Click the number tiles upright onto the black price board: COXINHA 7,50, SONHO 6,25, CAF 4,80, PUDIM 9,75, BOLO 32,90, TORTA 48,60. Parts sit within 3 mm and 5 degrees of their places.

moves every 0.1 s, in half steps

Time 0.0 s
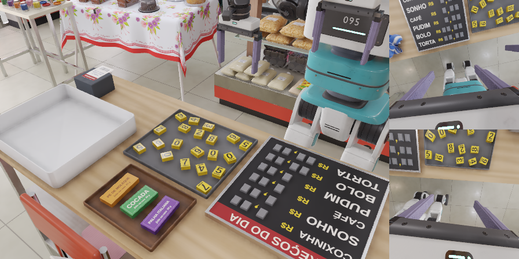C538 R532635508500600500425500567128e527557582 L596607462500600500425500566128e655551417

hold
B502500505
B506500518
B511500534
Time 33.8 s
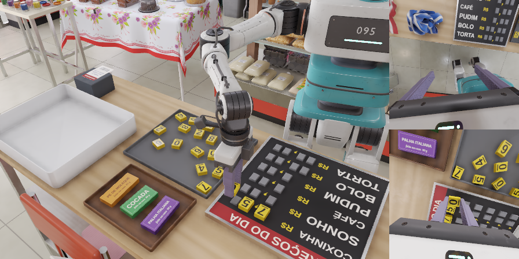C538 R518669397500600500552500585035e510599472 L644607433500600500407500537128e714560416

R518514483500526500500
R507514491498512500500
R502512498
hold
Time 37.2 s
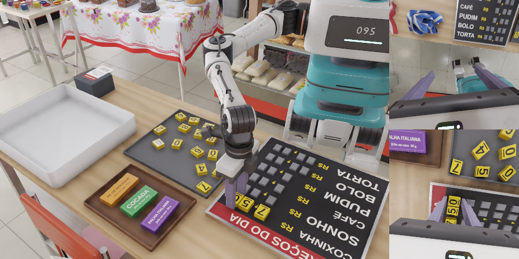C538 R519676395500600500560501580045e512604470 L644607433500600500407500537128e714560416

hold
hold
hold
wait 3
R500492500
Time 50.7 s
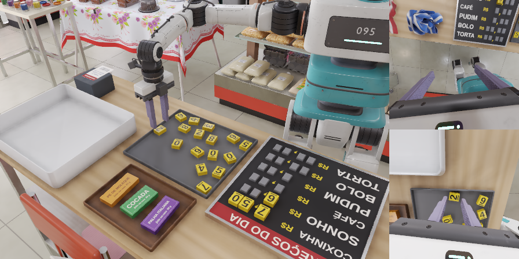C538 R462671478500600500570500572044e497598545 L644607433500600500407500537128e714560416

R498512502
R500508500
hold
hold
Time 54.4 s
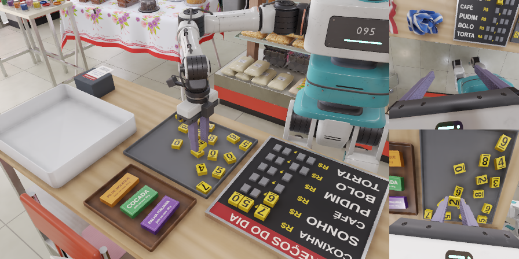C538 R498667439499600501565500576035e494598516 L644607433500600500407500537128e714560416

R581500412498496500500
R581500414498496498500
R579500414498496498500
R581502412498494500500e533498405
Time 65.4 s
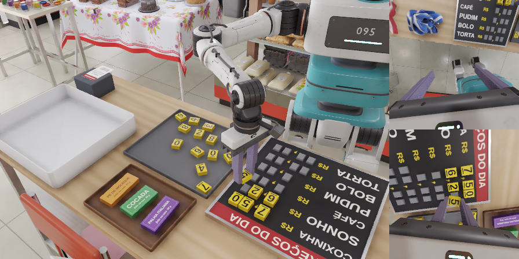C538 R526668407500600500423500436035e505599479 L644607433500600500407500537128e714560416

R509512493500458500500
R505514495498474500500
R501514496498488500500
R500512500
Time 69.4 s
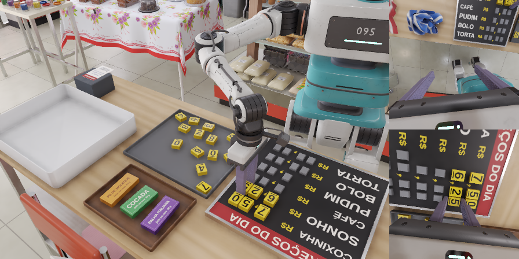C538 R527676405500600500440500420041e506603478 L644607433500600500407500537128e714560416

R500476500
R500474500500498500503
R491478507500492500500
R478482517500482500500e488482516
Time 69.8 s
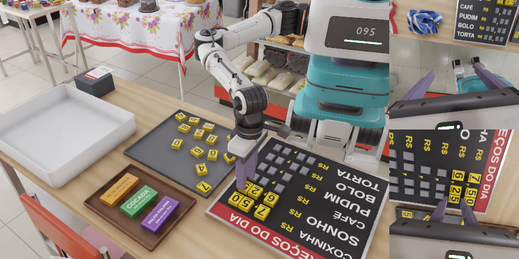C538 R526670406500600500442500419041e506601478 L644607433500600500407500537128e714560416

R458486530500466500500
R440490545500450500500
R423494557502438500500
R416500562502432500500
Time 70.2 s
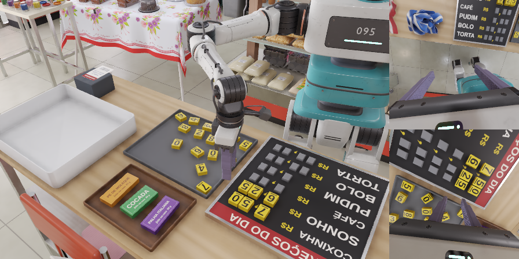C538 R514668415500600500474500403044e500599489 L644607433500600500407500537128e714560416

R419506558500434500500
R430510550500442500500
R452514535500460500500
R470516520500476500500
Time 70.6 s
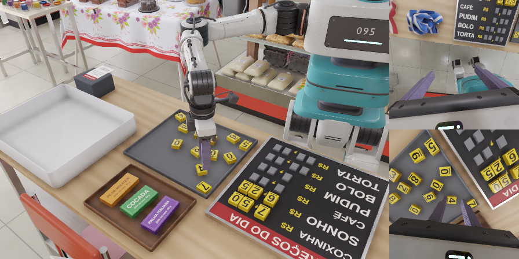C538 R499670426501600500516500401044e496600501 L644607433500600500407500537128e714560416

R487516510500488502500
R496514503
R500508500
hold
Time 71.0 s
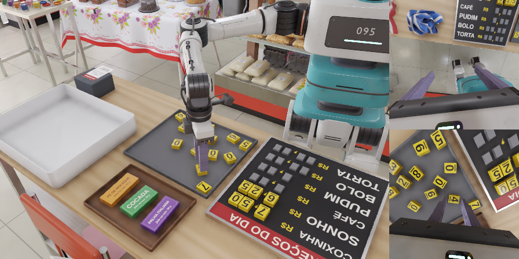C538 R497673427500600500521500402044e496601502 L644607433500600500407500537128e714560416

hold
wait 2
R500508500
R498516498
R498524498e501502494
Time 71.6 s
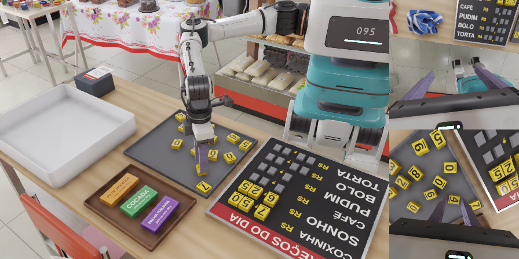C538 R497674427500600500521500402044e496602502 L644607433500600500407500537128e714560416

R498526500e500502500
R500520500e500506502
R500512500e500504502
hold
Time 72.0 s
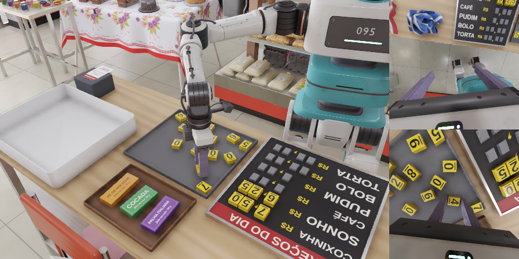C538 R497679427500600500521500402044e496602502 L644607433500600500407500537128e714560416

hold
hold
R500500500500500500481
hold
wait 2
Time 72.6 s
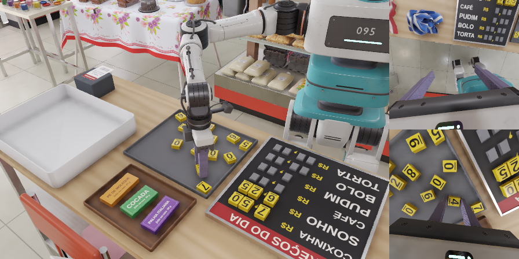C538 R497679427500600500521500402035e496602502 L644607433500600500407500537128e714560416

hold
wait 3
R500492500
R500482500
R500474500
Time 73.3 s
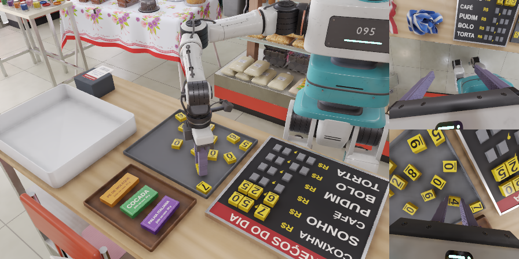C538 R497677427500600500521500402035e496602502 L644607433500600500407500537128e714560416

R502472500
R512470496500504500500
R523470491502510500500
R546474480502520500500
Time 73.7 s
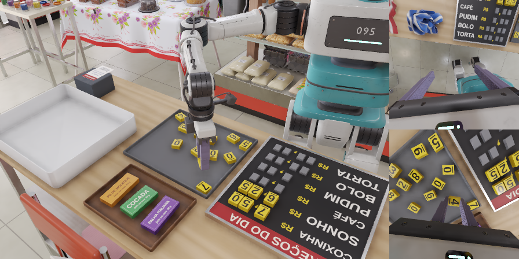C538 R498671427500600500519500402035e496600501 L644607433500600500407500537128e714560416

R567478471500530500500
R582484465500538500500e512490458
R592490461500542498500
R597496458500544498500
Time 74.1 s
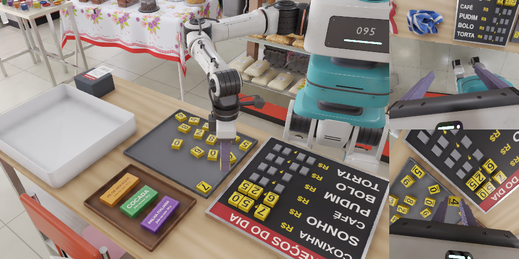C538 R517667419500600500490500400035e499598492 L644607433500600500407500537128e714560416

R597500458500544500500
R597502458500544500500
R596504461500544498500e536498439
R586508464500540498500
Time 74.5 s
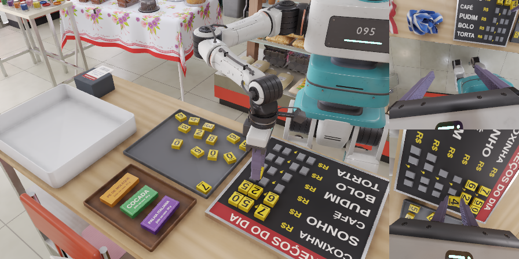C538 R538667410500600501458501409035e506599477 L644607433500600500407500537128e714560416

R574510468500534500500
R553512477500524500500
R531512488498514500500
R514514496
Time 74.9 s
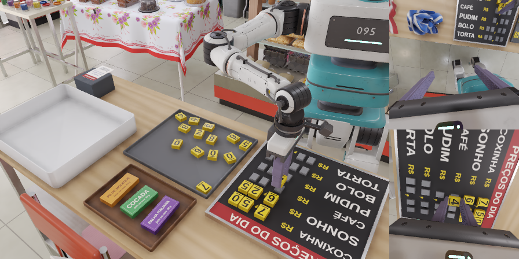C538 R551670404500600500441500419035e513600469 L644607433500600500407500537128e714560416

R504514499500502498500
R500508500
R498502498500500500500
hold
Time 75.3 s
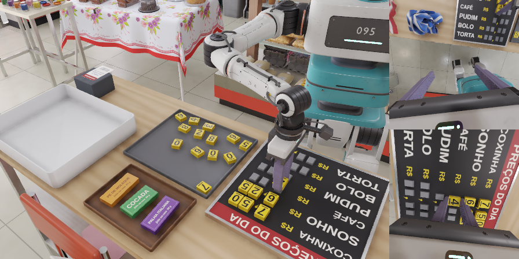C538 R551672404501600500440501420035e513601469 L644607433500600500407500537128e714560416

R500500500
hold
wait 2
R498508500
R498514500500502500500
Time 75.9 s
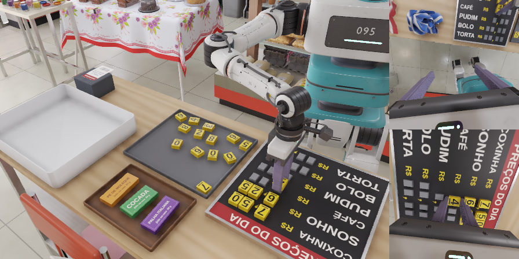C538 R551673404500600500440500420035e513602469 L644607433500600500407500537128e714560416

R498518500
R498518500
R500516500
R500516500
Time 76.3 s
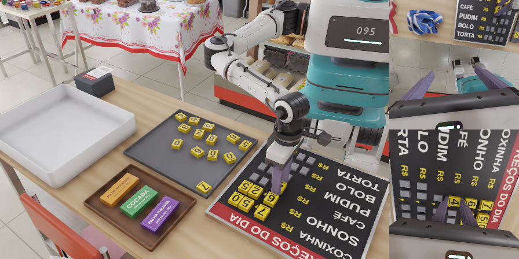C538 R551676404500600500440500420035e513603469 L644607433500600500407500537128e714560416

R500520500
R500528500
R500534500
R500538500
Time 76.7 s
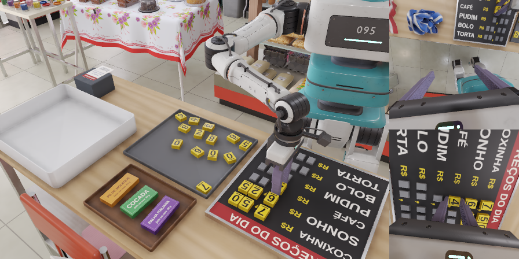C538 R551676404500600500439500420035e513604469 L644607434500600500407500537128e714560416

R500538500
R498536500
R500526500
R500512500e497498505
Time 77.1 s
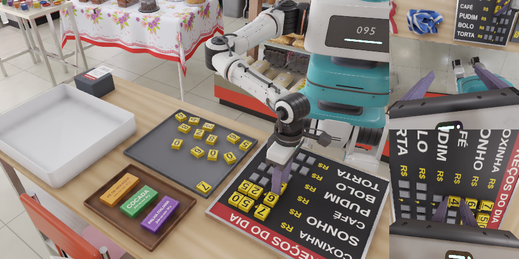C538 R551676404500600500440500420035e513604469 L644607433500600500407500537128e714560416

R500504500e497494505
R500496500e497494505
hold
hold
hold
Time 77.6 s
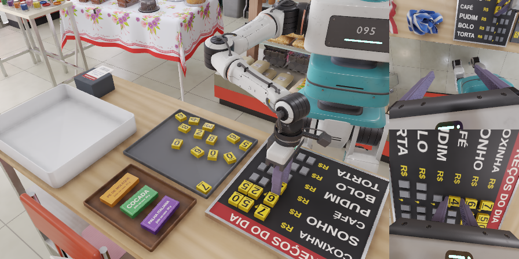C538 R551676404500600500440500420035e513603469 L644607433500600500407500537128e714560416

hold
R500498500500500500510
R500500500500500500506
hold
hold
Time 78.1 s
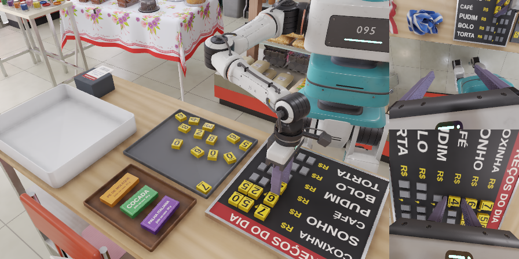C538 R551676404500600500440500420045e513603469 L644607433500600500407500537128e714559416

hold
hold
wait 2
R500492500
R500482500
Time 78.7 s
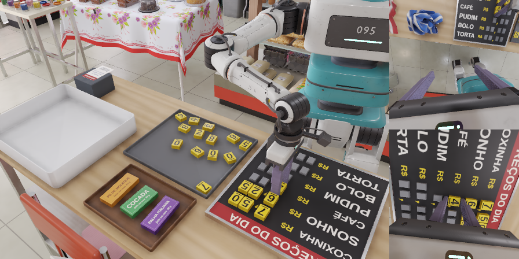C538 R551676404500600500440500420041e513603469 L644607433500600500407500537128e714559416

R500474500
R498474502500498500503
R491478511500494500500
R479484523500486500500
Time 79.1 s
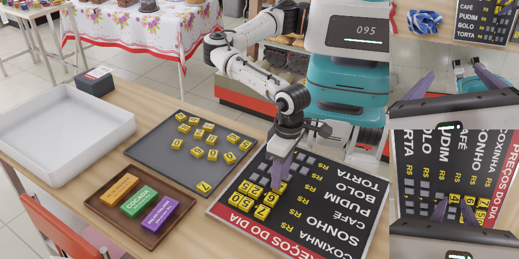C538 R550671404500600500440500420041e512600470 L644607433500600500407500537128e714559416

R460488544500472500500
R443490566500460500500
R427494583500452500500
R418496592502446500500e448494604
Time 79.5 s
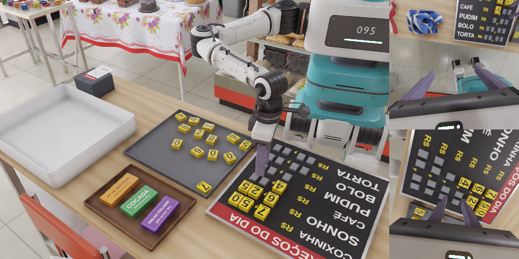C538 R538668419500600499466499406044e502600485 L644607433500600500407500537128e714559416

R414498597502442500500e455490613
R414500597502442500500
R414500597502442500500
R414500597502442500500
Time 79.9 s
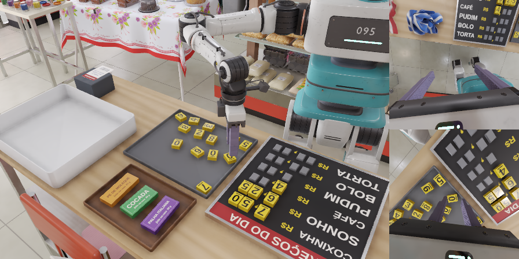C538 R518668440500600500510500401044e494599511 L644607433500600500407500537128e714560416

R414500597502442500500
R414502597500442500500
R414502597500442502500
R414504595502442502500
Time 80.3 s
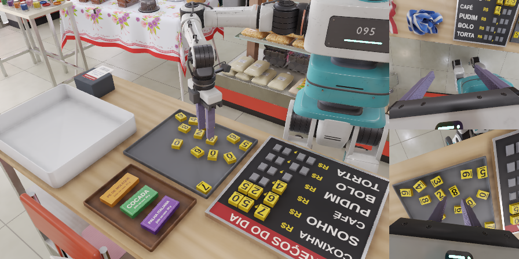C538 R499668462500600499552499414044e495599537 L644607433500600500407500537128e714560416

R423506585502448502500
R435510573500456500500
R455514553500468500500
R472514532502480502500
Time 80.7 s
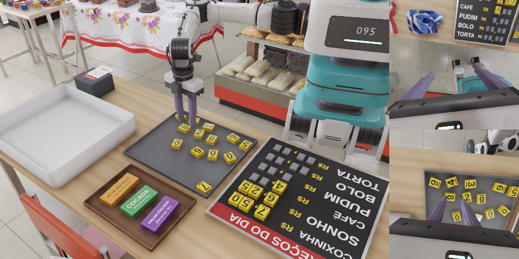C538 R485670478501600499577499436044e500598552 L644607433500600500407500537128e714560416

R488514514502490502500
R496514503
hold
hold
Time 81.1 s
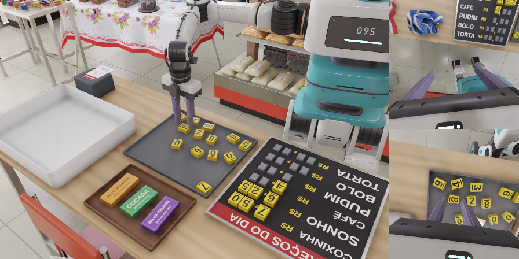C538 R484673480500600500580500439044e500598552 L644607433500600500407500537128e714560416

hold
R500500500
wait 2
R498508498
R498516498
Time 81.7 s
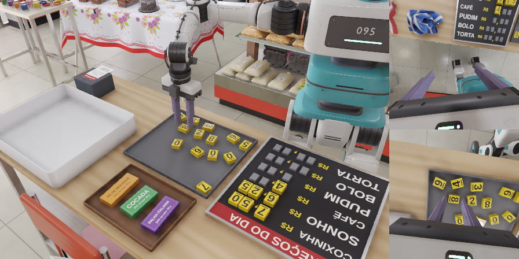C538 R483674479500600500579500439044e500598552 L644607433500600500407500537128e714560416

R500524498
R500526500
R500520500
R500512500
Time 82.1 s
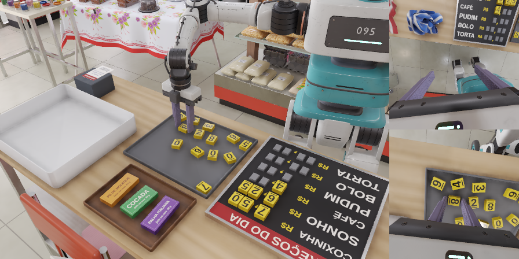C538 R483679479500600500579500439044e500598551 L644607433500600500407500537128e714560416

hold
hold
R500500500500500500481
hold
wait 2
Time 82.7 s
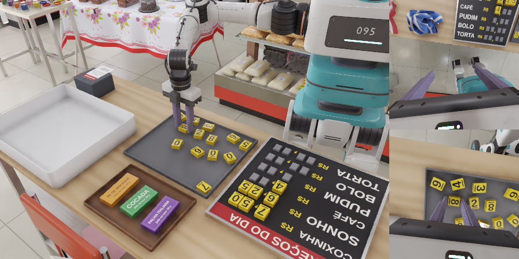C538 R483679479500600500579500439035e500598551 L644607433500600500407500537128e714560416

hold
hold
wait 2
R500492500
R500482500
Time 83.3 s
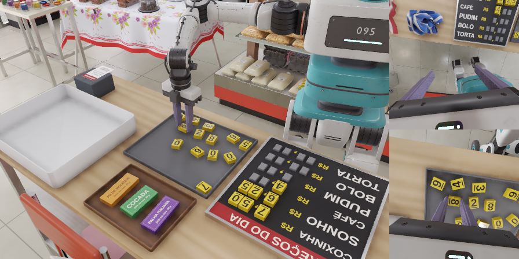C538 R483678479500600500579500439035e500598551 L644607433500600500407500537128e714560416

R500474500
R502472498
R509472491500506500500
R517470479500514500500
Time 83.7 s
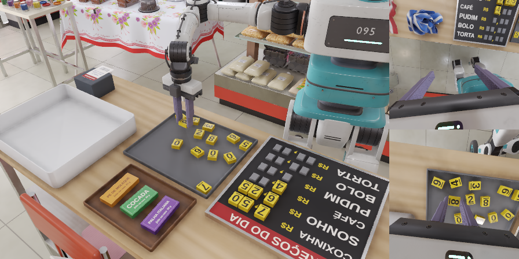C538 R485671478500600500577500437035e500598551 L644607433500600500407500537128e714560416

R535474459500526500500
R550478441500538500500
R564484425500548500500
R571490416500556498500
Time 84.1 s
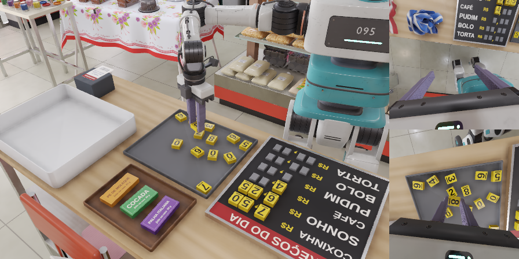C538 R497667464500600500554500416035e496599541 L644607433500600500407500537128e714560416

R575498413500558498500e481498408 Le498500500
R575500413500558500500e487494403
R575498413500558500500e494496400
R575500413500558500500
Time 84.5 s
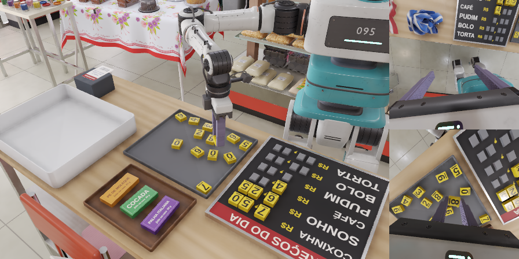C538 R513667444500600501512501401035e493598519 L644607433500600500407500537128e714560416

R575500413498560500500
R575502413498560500500
R575502413498558498500
R573504413498556498500e533500403
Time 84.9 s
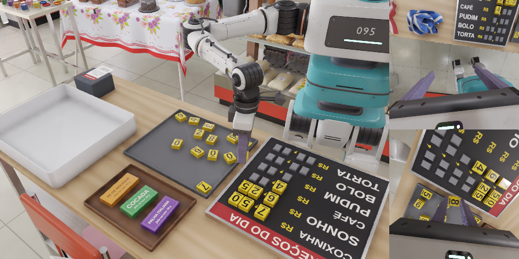C538 R530667425500600501468501405035e497599496 L644607433500600500407500537128e714560416

R566506422498552500500e536494412
R556508434498544500500
R540512454498532500500
R524514472500520500500
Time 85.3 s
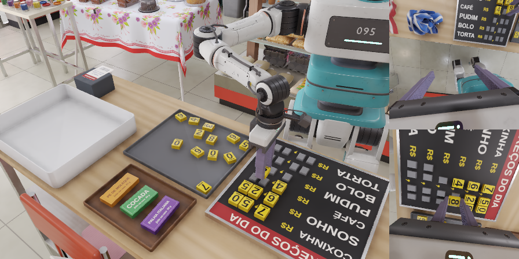C538 R541669412500600501442500419035e505599479 L644607433500600500407500537128e714560416

R510514486
R501512496
R498508500498500500500
hold
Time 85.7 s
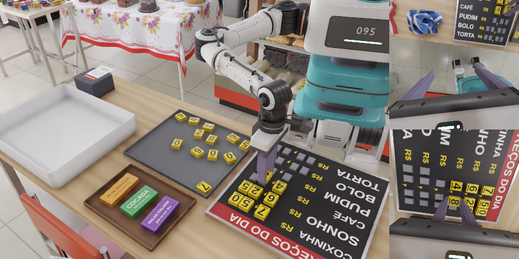C538 R542672411500600500440500420035e506600477 L644607433500600500407500537128e714560416

hold
hold
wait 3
R498508500
R498516500500502500500
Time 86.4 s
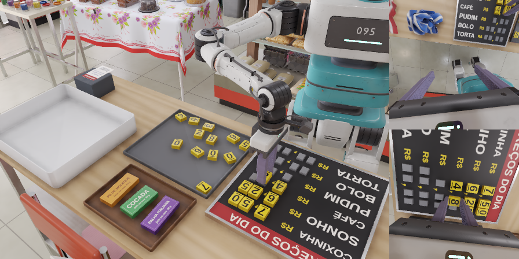C538 R541673411500600500440500420035e506601478 L644607433500600500407500537128e714560416

R498518500
R500516500
R500516500
R500518500
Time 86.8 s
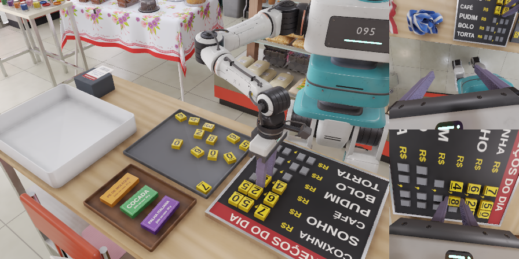C538 R541676411500600500439500420035e506603478 L644607433500600500407500537128e714560416

R500520500
R500528502
R498534502
R498536500
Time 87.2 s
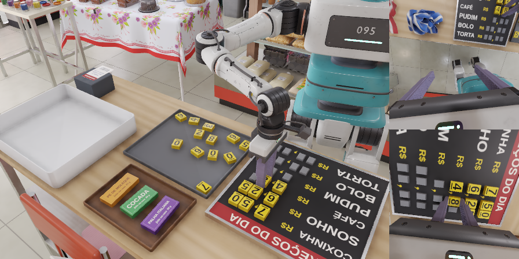C538 R541676411500600500439500420035e506603477 L644607434500600500407500537128e714560416

hold
hold
R498524500
R498512500
